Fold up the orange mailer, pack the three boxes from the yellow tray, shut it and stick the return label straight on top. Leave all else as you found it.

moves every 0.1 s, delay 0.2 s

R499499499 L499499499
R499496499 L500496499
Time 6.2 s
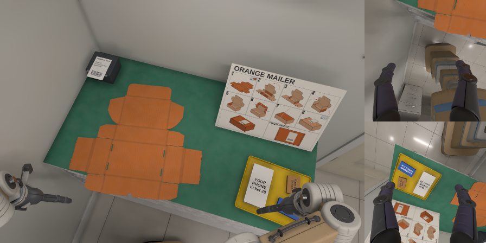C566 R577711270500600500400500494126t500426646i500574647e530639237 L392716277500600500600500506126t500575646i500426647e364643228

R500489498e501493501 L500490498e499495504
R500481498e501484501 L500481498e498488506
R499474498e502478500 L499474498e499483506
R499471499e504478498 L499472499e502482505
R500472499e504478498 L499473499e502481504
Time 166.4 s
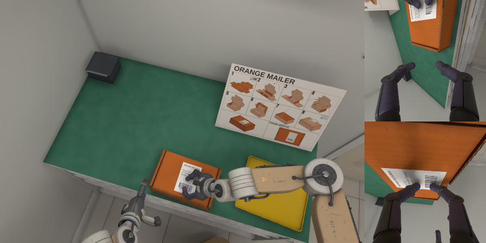C566 R505751298449583523466505406019t500482646i500517646e593677285 L467733290514569571476572435043t500531646i500471646e411684212

Ri500501501
Rt500497501
R502506499498501499500
Rt500497502
R503506499499500499500i500502501
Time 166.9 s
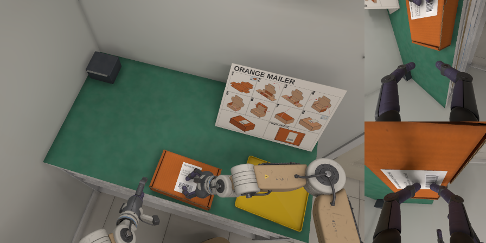C566 R505751298448583520466502406019t500482645i500518646e594678285 L467733290514569571477572435043t500531646i500471646e411684212

Rt500496502
Ri500502501
Rt500495502
hold
Ri500503501
Rt500494502 L502499499
Rt500494503
hold
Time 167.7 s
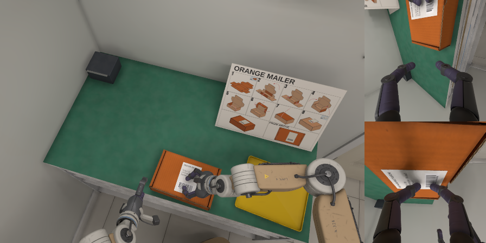C566 R505751298448583521466502406018t500483645i500518646e594678285 L467733290514569571477572435043t500531646i500471646e411684212

Rt500493503
Ri500503501
R502503499t500480502i500515501
R502498499t500477501i500518500
R504489499500500499500t500476501i500517500
R507478497t500485499i500506499
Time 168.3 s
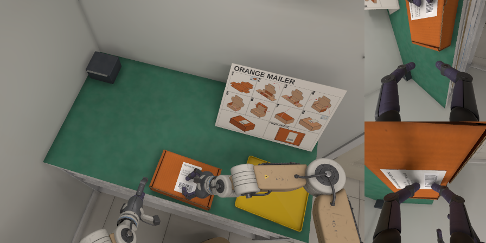C566 R505751298449583520466502406031t500477646i500525647e593677285 L467733290514569571477572435043t500531646i500471646e411684212

R512471492t500502499i500497499
R518471487t500510500
R523475484t500511500i500496500
R526477483
R527479483500500499500
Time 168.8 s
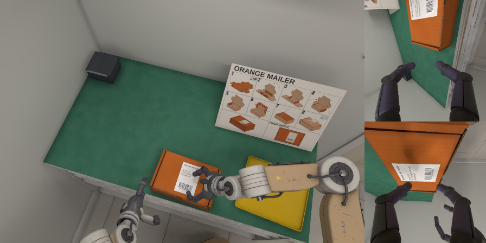C566 R511740295449584521466503406050t500465646i500532646e598671285 L467733290514569571477572435043t500531646i500471646e411684212

R527479483i500499500
R522482485
R516486489e515490495
R510492493e508492496
hold
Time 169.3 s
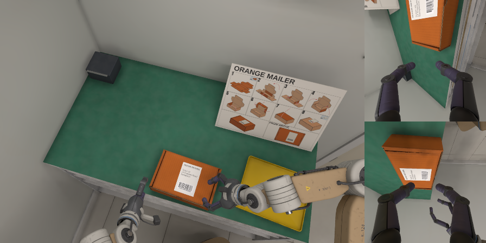C566 R524730287449584521466503406045t500469646i500530647e611664282 L467733290514569571477572435043t500531646i500471646e411684212

R501498498
hold
hold
hold
hold
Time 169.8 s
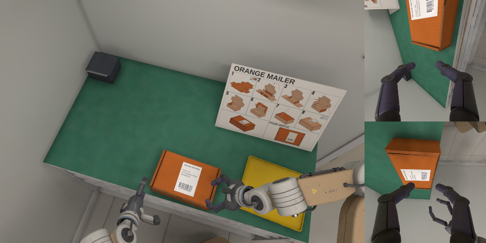C566 R525729286450584521466503406044t500469646i500530647e612662281 L467733291514569571477572435043t500531646i500471646e411684212

hold
hold
hold
hold
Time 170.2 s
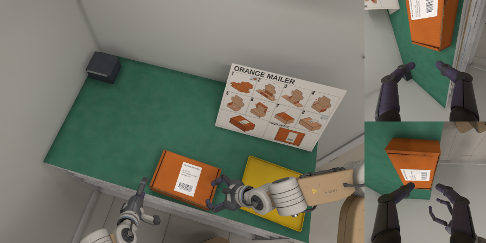C566 R525729286450584521466503406044t500469646i500530647e612662281 L467733291514569571477572435043t500531646i500471646e411684212

L500498499
done
